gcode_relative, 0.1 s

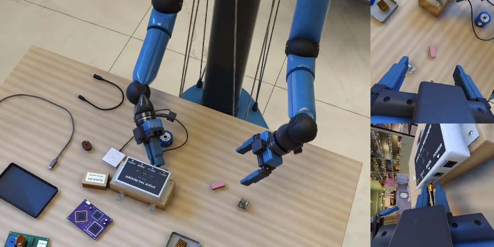R 564 -136 59, 81 46 -37, -10 -51 -86, 15. L 557 116 125, 15 -56 -82, -97 -25 -1, 94. Base. Camera 1398 35 1495, -57 -7 -82, -19 98 5

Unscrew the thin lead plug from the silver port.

T1 G91 G1 X0.0 Y0.0 Z0.0 A0.0 B0.0 C0.0 S5.6
